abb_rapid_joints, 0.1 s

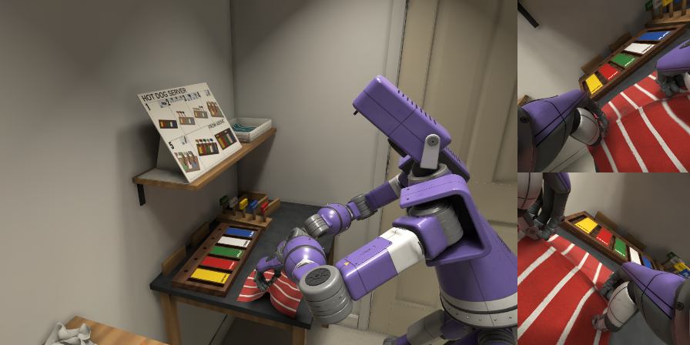R joints 68 23 -68 103 13 -83 68, 505 -18 16, 0 -1 -100, 100 0 0, 40, tips 15 19 124, 21 74 126, 4 74 125, -13 75 122. L joints 89 48 -86 114 30 -72 78, 508 141 57, -1 0 -100, -100 -4 1, 0, tips 18 -51 119, 21 -65 124, 4 -58 123, -13 -61 122. Torso joints 425. Base. Camera 162 988 792, 38 -86 -34, -92 -40 -2
T_ROB_R: MoveAbsJ [68.5,23.3,-68.4,102.9,12.9,-83.2,67.8], vmax, fine, tool0;
T_ROB_R: g_MoveTo 39.6;
T_ROB_R: Set_thumb [15.1,19.3,124.5];
T_ROB_R: Set_index [21.2,73.7,125.5];
T_ROB_R: Set_middle [3.9,74.1,125.2];
T_ROB_R: Set_ring [-12.5,74.7,121.7];
T_ROB_L: MoveAbsJ [88.6,48.0,-85.9,114.4,30.2,-71.7,77.7], vmax, fine, tool0;
T_ROB_L: g_MoveTo 0.0;
T_ROB_L: Set_thumb [17.5,-51.2,118.9];
T_ROB_L: Set_index [21.1,-64.6,124.2];
T_ROB_L: Set_middle [3.7,-58.2,123.4];
T_ROB_L: Set_ring [-12.7,-60.9,121.7];
Set_torso [425.0];
Set_base [0.0,0.0,0.0];

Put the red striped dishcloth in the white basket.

T_ROB_R: MoveAbsJ [68.4,23.3,-68.4,102.8,12.8,-83.0,67.8], vmax, fine, tool0;
T_ROB_R: g_MoveTo 39.2;
T_ROB_R: Set_thumb [15.2,19.3,124.5];
T_ROB_R: Set_index [21.1,73.8,125.5];
T_ROB_R: Set_middle [4.0,73.5,125.5];
T_ROB_R: Set_ring [-12.7,74.7,121.5];
T_ROB_L: Set_thumb [17.3,-55.5,116.8];
T_ROB_L: Set_index [20.8,-58.7,122.8];
T_ROB_L: Set_middle [3.8,-56.4,122.6];
T_ROB_L: Set_ring [-12.7,-61.5,121.7];
Set_base [-0.1,0.0,0.0];
